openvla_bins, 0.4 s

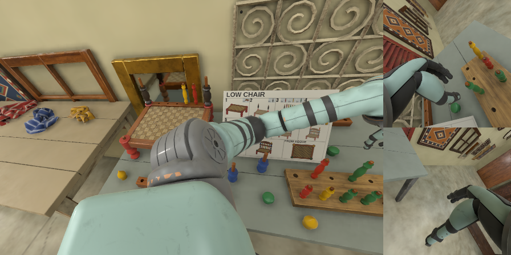R 534 323 7, 13 71 69, 98 -20 2, 81, tips 13 -10 103, 18 89 104, 3 90 105. L 539 53 457, 13 71 69, -99 8 10, 31, tips 13 -18 105, 20 -61 106, 5 -61 105. Base. Head 81 43. Camera 641, -14 -71 -69

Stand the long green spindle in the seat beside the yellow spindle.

128 128 128 128 128 128 255 128 128 128 128 128 128 128 128 128 143 153 141 130 138 137 98 128 128 128 128 128 128 128 128 128 128 128 128 128 128
